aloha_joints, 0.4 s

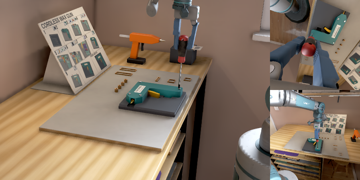R joints 32 8 102 1 70 60, 422 -239 221, 1 2 -100, 100 -4 1, 31. Torso joints 116. Base. Camera 201 1349 628, 22 -91 -35, -97 -25 5
[0.561, 0.131, 1.785, 0.025, 1.230, 1.039, 0.34, 0.116, 0.000, 0.000, 0.000]

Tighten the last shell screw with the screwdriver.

[0.579, 0.136, 1.784, 0.030, 1.222, 1.456, 0.00, 0.116, 0.000, 0.000, 0.000]
